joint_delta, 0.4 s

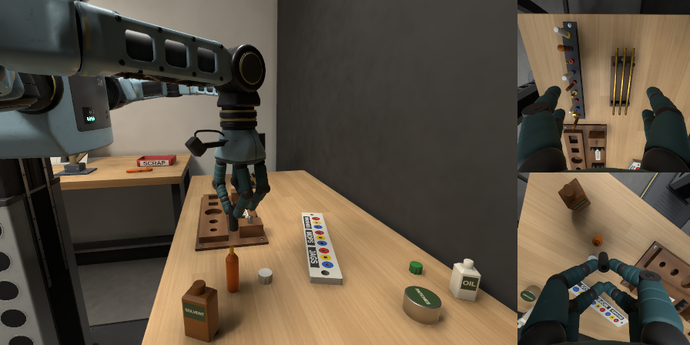R joints 102 68 -103 103 -87 87 92, 468 -333 145, 1 -1 -100, -53 85 -1, 10, tips 19 -13 131, 19 13 131, -19 5 130, -19 -5 130. L joints 108 53 -112 88 -79 83 32, 522 303 152, 0 0 -100, 100 0 0, 112, tips 19 66 131, 19 -66 131, -19 -66 131, -19 66 131. Torso joints 673. Base. Camera 429 -747 309, 16 96 -25, 99 -17 -1

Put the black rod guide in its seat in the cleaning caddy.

R491380510617511479422490t500513495i500479490m500484491r500516491 L501500500500500501500500 T499 B500500500
